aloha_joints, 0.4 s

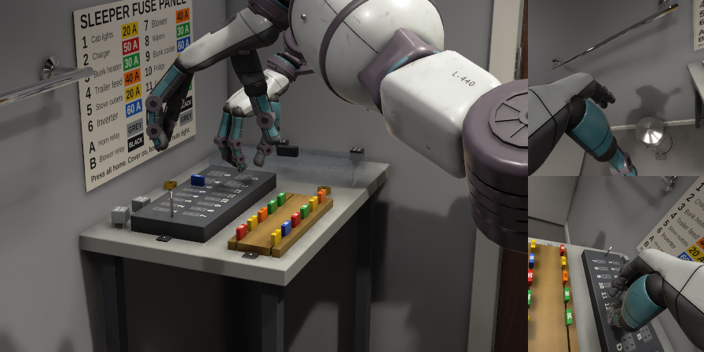R joints 20 30 14 93 53 -79 -37, 645 -481 916, 7 3 -100, 88 47 7, 22, tips 21 37 153, 34 79 155, 9 80 155. L joints 67 28 -61 109 34 -95 62, 681 4 1101, 0 0 -100, -100 0 0, 119, tips 21 13 152, 30 -130 154, 6 -130 154. Torso joints 569. Base. Camera 625 1117 1408, 0 -95 -31, -100 1 -1
[1.178, 0.490, -1.069, 1.897, 0.599, -1.655, 1.091, 1.00, 0.021, 0.013, 0.152, 0.030, -0.130, 0.154, 0.006, -0.130, 0.154, 0.349, 0.532, 0.243, 1.615, 0.918, -1.387, -0.650, 0.18, 0.021, 0.037, 0.153, 0.034, 0.079, 0.155, 0.009, 0.080, 0.155, 0.569, 0.000, 0.000, 0.000]

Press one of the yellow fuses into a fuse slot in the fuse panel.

[1.180, 0.490, -1.068, 1.899, 0.598, -1.658, 1.091, 1.00, 0.021, 0.013, 0.152, 0.030, -0.130, 0.154, 0.006, -0.130, 0.154, 0.215, 0.444, 0.305, 1.844, 0.660, -1.380, -0.310, 0.18, 0.021, 0.037, 0.153, 0.034, 0.078, 0.154, 0.009, 0.080, 0.155, 0.568, 0.000, 0.000, 0.000]
